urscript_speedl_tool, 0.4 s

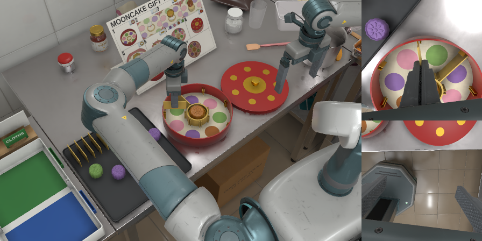R 361 911 842, 0 100 0, 87 0 49, 128. L -26 1071 881, 1 100 0, -1 0 100, 1. Camera 1159, 0 80 60, 100 0 0

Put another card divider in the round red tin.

speedl(in_tool([0.000, 0.000, 0.000, 0.00, 0.00, 0.00]), a=5) # right
rq_move(0) # right
speedl(in_tool([0.000, 0.000, 0.014, 0.00, 0.02, 0.00]), a=5) # left
rq_move(254) # left
